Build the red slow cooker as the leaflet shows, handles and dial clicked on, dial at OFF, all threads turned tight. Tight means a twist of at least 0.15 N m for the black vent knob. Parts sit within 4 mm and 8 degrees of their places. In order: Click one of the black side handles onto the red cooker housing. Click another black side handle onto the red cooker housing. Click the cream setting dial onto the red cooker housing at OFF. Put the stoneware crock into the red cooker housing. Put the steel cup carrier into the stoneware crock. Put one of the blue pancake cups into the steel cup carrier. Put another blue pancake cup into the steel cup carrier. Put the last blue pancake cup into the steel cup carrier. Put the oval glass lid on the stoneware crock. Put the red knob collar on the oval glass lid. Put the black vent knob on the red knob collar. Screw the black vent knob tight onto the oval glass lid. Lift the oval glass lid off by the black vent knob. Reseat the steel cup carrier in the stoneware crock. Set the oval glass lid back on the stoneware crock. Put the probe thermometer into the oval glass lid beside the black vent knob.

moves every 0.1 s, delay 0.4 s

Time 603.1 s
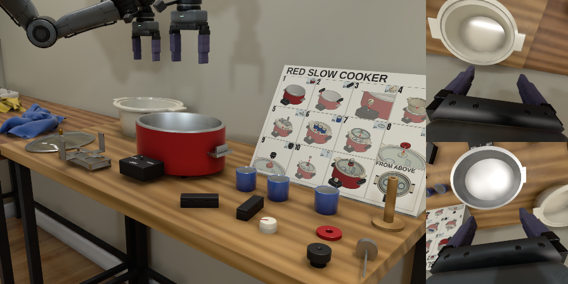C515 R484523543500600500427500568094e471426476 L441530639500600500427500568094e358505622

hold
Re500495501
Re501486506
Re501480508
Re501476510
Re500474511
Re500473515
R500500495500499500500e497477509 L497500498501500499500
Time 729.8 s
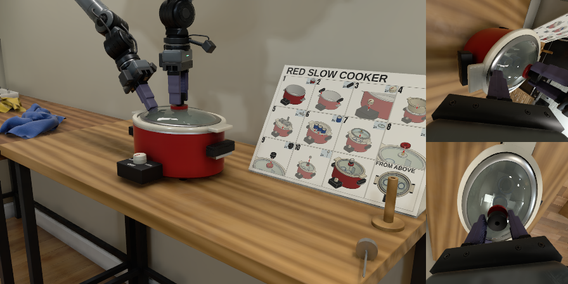C515 R478547524500600500485500401047e523443478 L459555541548576455555435448000e381462620

R500500500500468500500
R499500499500489500500
hold
hold
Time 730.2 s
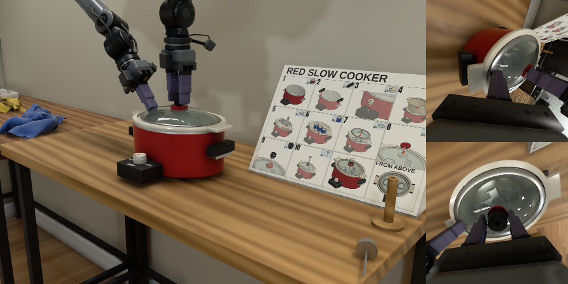C515 R478547524500600500565500424047e523438480 L459555541547576455555435448000e381462619

hold
R499500500500504500500
R499500500500523500500
R499500500500544500500e502508495
R499500500500552500500
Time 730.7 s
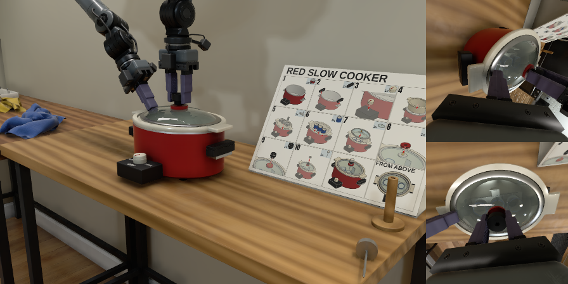C515 R478547524500600500579500438037e522437481 L459555541547576455555435448000e381462619

R498500500500554500500e501509496
R498500500500554500500
R498500501500554500500
R499500501500554500500e501508496
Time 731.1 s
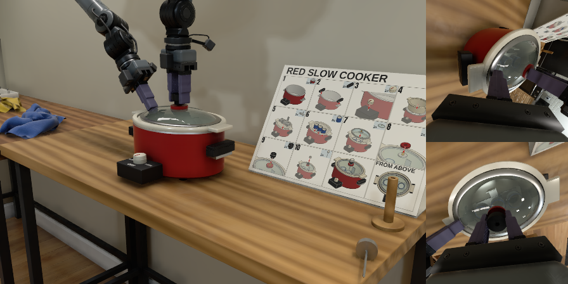C515 R478547523500600500553500415037e523439480 L459555541547576455555435448000e381462620

R499500501501554500500
R499500501500554500500
R499500501500555500500e500507497
R499500501500555500500
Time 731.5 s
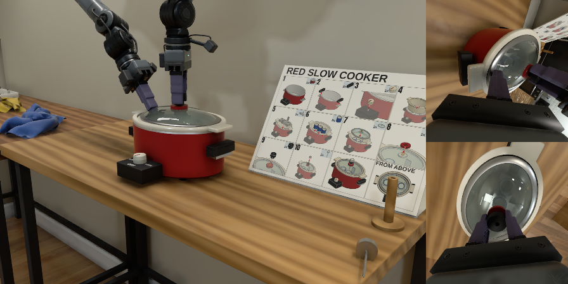C515 R478547523500600500475500403037e523443477 L459555541547576455555435448000e381462620

R499500501500554500500
R499500501500554500500e499508498
R499500501500552500500
R499500501500537499500
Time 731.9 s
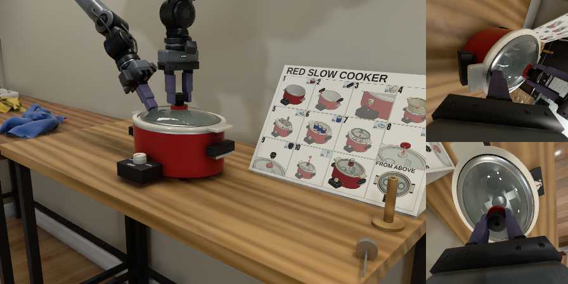C515 R478547523500600500413500451037e523446476 L459555541547576455555435448000e381462620

R499500501500522499500
R500500501500513500500
R500500501500508500500
R500500501500506500500
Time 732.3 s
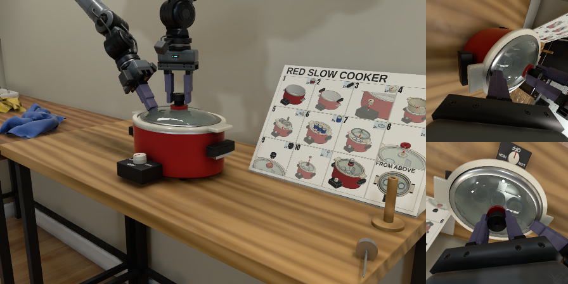C515 R478547523500600500404500529037e523450474 L459555541547576455555435448000e381462620

R500500501500505500500
hold
hold
R500500501500501499510
